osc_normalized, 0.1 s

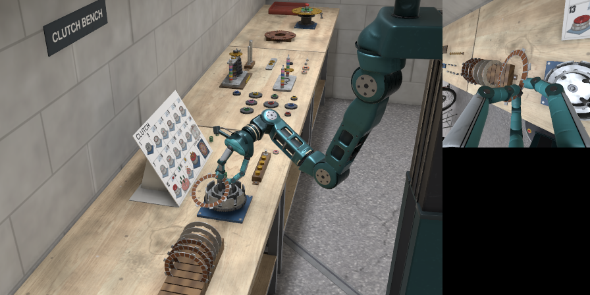R 510 -54 1034, 47 45 -76, -41 -65 -64, 13, tips 0 -2 147, 19 11 153, -19 11 153. Base. Camera 304 1362 1905, 13 -87 -47, -99 -13 -2

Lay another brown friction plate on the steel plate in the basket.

[-0.036, -0.129, -0.054, 0.065, -0.014, -0.057, 0.80, 0.000, 0.000, 0.000, 0.000, 0.000, 0.000, 0.000, 0.000, 0.000, 0.000, 0.000, 0.000]
